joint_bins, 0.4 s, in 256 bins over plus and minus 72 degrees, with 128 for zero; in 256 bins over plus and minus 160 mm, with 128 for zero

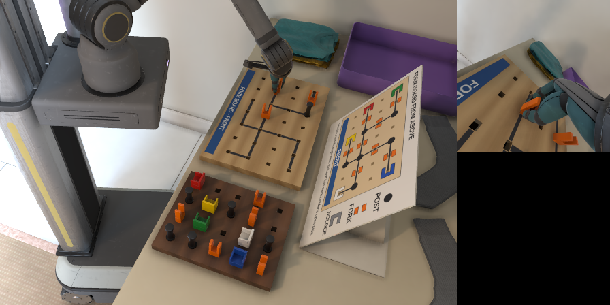R joints -46 63 -46 102 107 61 -126, 492 166 807, 1 0 -100, 42 91 1, 9, tips 12 28 105, 19 49 106, 4 51 105. Torso joints 579. Base. Camera 304 -762 1573, 4 65 -76, 100 0 6

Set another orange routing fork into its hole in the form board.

129 130 130 127 130 127 126 0 128 128 128 128 128 128 128 128 128 128 128 128 128
